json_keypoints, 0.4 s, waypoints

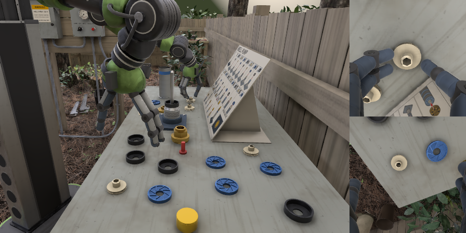R 600 -220 145, 0 0 -100, 100 0 0, 126, tips 0 -75 146, 12 74 147, -12 74 147. L 494 441 35, 0 0 -100, 56 83 0, 36, tips 0 26 146, 12 -26 147, -12 -27 147. Base. Camera 887 -604 365, -39 84 -37, 91 42 1
{"right": {"points": [600.1, -220.4, 265.2, 526.8, -220.5, 145.3, 672.9, -220.5, 145.0], "thumb": [0.0, -74.8, 145.6], "index": [11.5, 73.6, 146.7], "middle": [-11.5, 73.6, 146.7]}, "left": {"points": [494.0, 441.7, 154.8, 509.6, 464.6, 34.7, 478.1, 418.3, 34.9], "thumb": [0.0, 26.4, 145.9], "index": [11.5, -26.4, 146.9], "middle": [-11.5, -27.0, 146.7]}, "base": [0.0, 0.0, 0.000]}

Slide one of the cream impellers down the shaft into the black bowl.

{"right": {"points": [600.1, -220.4, 265.1, 526.9, -220.4, 145.2, 673.0, -220.5, 145.0]}, "left": {"points": [493.8, 441.4, 147.0, 504.5, 457.1, 27.0, 482.7, 425.0, 27.1], "thumb": [0.0, 16.7, 145.9], "index": [11.5, -16.9, 146.9], "middle": [-11.5, -19.1, 146.7]}}
